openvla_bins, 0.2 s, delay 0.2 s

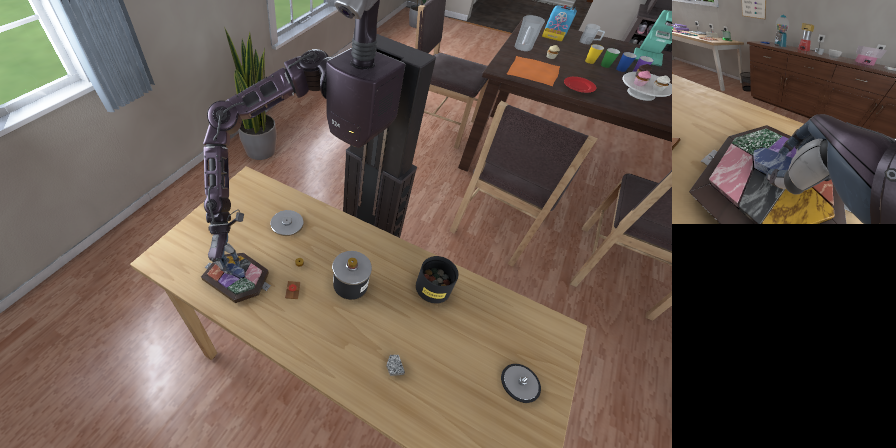R -319 137 1192, 44 74 50, -46 67 -58, 11, tips 13 23 104, 13 56 105, 5 38 53, -9 36 47, -18 35 43. Base. Camera 1049, 2 -65 -76

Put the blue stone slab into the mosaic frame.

128 128 128 128 128 128 0 128 128 128 128 128 128 128 128 128 128 128 128 128 128 128 128 128 128
